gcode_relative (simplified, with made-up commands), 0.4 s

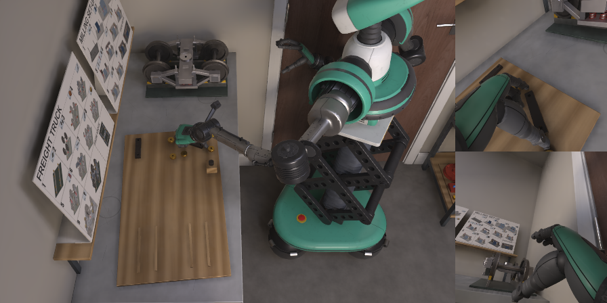R 363 -97 91, 70 69 -15, 29 -9 95, 96, tips 15 -12 123, 21 106 124, 4 106 125, -13 107 122, -28 104 102. L 482 398 25, 3 -26 -97, -99 -13 0, 69, tips 15 10 124, 15 -104 124, 6 -44 74, -10 -40 66, -22 -38 60. Base. Camera -150 1215 1299, 31 -52 -79, -87 -50 -1

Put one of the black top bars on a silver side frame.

T2 G91 G1 X0.0 Y0.0 Z-1.6 A0.0 B0.0 C0.0 S60.4
T2 M100 (thumb) 0.2 -5.0 0.9
T2 M100 (index) 0.1 9.2 0.6
